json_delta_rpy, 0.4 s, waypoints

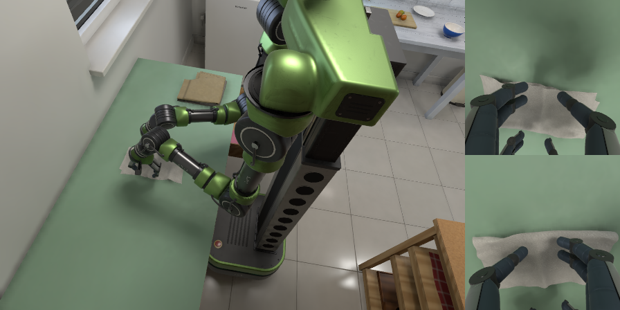R 491 -49 189, -2 0 -100, -100 -1 2, 45, tips 0 -32 146, 12 31 147, -12 31 147. L 488 76 203, -2 0 -100, 100 8 -2, 46, tips 0 32 146, 12 -31 146, -12 -31 146. Base. Camera 147 617 1190, 1 -58 -82, -98 -15 9

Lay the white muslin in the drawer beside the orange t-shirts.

{"right": {"position": {"x": 0.9, "y": -0.6, "z": 0.6}, "rotation": {"roll": 0.1, "pitch": 0.0, "yaw": -0.2}, "thumb": {"thumb_x": 0.0, "thumb_y": -0.3, "thumb_z": -0.2}, "index": {"index_x": 0.0, "index_y": 0.2, "index_z": -0.7}, "middle": {"middle_x": 0.0, "middle_y": 0.6, "middle_z": -0.6}}, "left": {"position": {"x": 3.0, "y": -33.9, "z": -14.0}, "rotation": {"roll": -0.2, "pitch": -0.1, "yaw": -4.1}, "thumb": {"thumb_x": 0.0, "thumb_y": 0.3, "thumb_z": 0.2}, "index": {"index_x": 0.0, "index_y": -0.4, "index_z": -0.1}, "middle": {"middle_x": 0.0, "middle_y": -0.1, "middle_z": -0.1}}, "base": {"forward": 0.0, "left": -0.3, "turn_left": 0.0}}
